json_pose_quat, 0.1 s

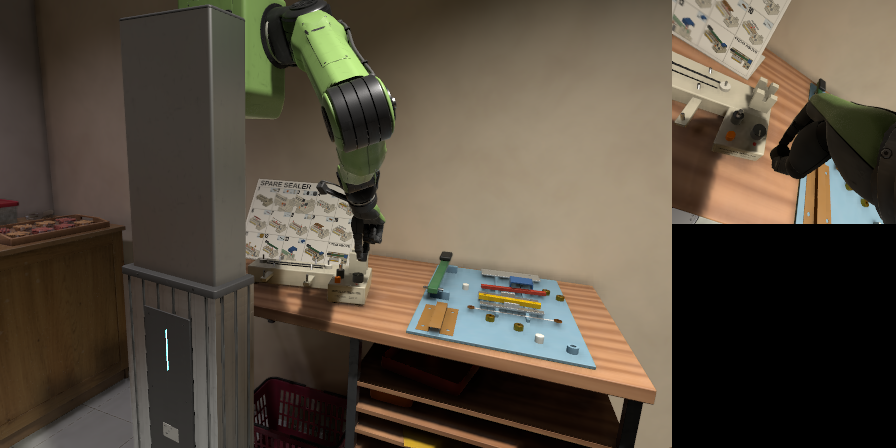R 204 -249 970, -2 1 -100, 100 4 -2, 8, tips 15 30 124, 15 61 126, 6 45 64, -10 42 58. Base. Camera -688 -650 1235, 86 46 -20, 48 -88 4
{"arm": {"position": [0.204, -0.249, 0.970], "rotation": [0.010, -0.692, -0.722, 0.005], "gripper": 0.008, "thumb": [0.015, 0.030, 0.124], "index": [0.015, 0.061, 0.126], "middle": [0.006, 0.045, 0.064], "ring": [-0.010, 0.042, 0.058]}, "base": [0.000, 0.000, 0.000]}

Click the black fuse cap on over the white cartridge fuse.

{"arm": {"rotation": [0.009, -0.693, -0.721, 0.005], "gripper": 0.000, "thumb": [0.016, 0.038, 0.122], "index": [0.016, 0.054, 0.123]}, "base": [-0.007, 0.000, 0.118]}
